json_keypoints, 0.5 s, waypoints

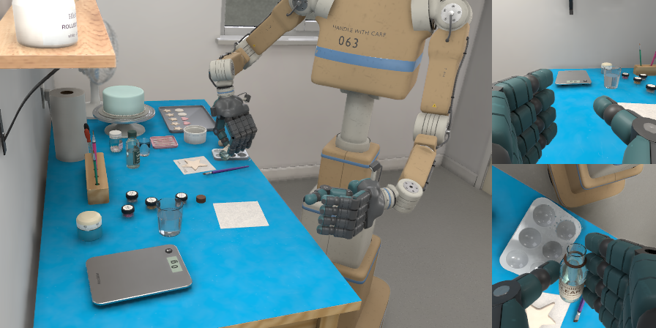R 279 -362 65, 1 24 -97, 27 93 23, 30, tips 0 -31 179, 43 25 183, 14 25 183, -14 25 183, -43 25 183. L 630 74 122, 73 -69 0, -69 -73 -1, 53, tips 0 41 181, 43 -38 183, 14 -38 183, -14 -38 183, -43 -38 183. Camera 1689 342 730, -82 -38 -42, -45 89 7
{"right": {"points": [277.9, -390.3, 182.0, 272.7, -385.2, 59.6, 286.3, -338.9, 71.0], "thumb": [0.0, -30.7, 178.8], "index": [42.7, 24.7, 183.2], "middle": [14.2, 24.6, 183.1], "ring": [-14.2, 24.8, 183.2], "little": [-42.7, 24.6, 183.1]}, "left": {"points": [543.2, 156.7, 121.9, 605.2, 47.6, 122.0, 655.6, 100.9, 122.6], "thumb": [0.0, 41.3, 180.6], "index": [42.7, -37.9, 183.4], "middle": [14.2, -37.9, 183.4], "ring": [-14.2, -37.9, 183.4], "little": [-42.7, -37.9, 183.4]}}

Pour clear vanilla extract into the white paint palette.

{"right": {"points": [321.4, -392.8, 203.6, 306.6, -353.0, 90.0, 320.8, -324.3, 103.5], "thumb": [0.0, -8.8, 171.9], "index": [42.7, 14.8, 179.9], "middle": [14.2, 14.6, 180.1], "ring": [-14.2, 14.8, 179.6], "little": [-42.7, 14.8, 179.9]}, "left": {"points": [543.7, 156.4, 121.5, 605.7, 47.3, 121.8, 656.1, 100.7, 122.3], "thumb": [0.0, 41.1, 180.7], "index": [42.7, -37.2, 183.3], "middle": [14.2, -37.2, 183.3], "ring": [-14.2, -38.2, 183.3], "little": [-42.7, -37.2, 183.3]}}
